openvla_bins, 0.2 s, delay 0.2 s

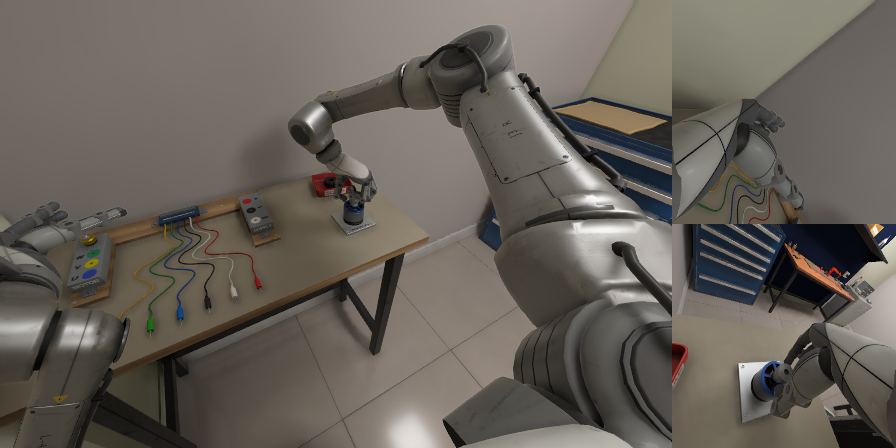R 48 -62 731, -1 75 66, 98 12 -12, 20, tips 16 25 122, 17 76 124, 7 47 80, -11 44 71. L -408 -20 432, 15 -59 79, 98 -2 -20, 104, tips 9 10 133, 25 -112 135, 7 -113 135, -11 -113 131. Base. Head -27 41. Camera 510, 0 -75 -66

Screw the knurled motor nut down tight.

129 128 128 128 69 77 50 128 128 128 128 128 128 128 128 128 128 128 128 128 128 128 128 128 128 255 128 128 128 128 128 128 128 128 128 128 128 128 128 128 128 128 128
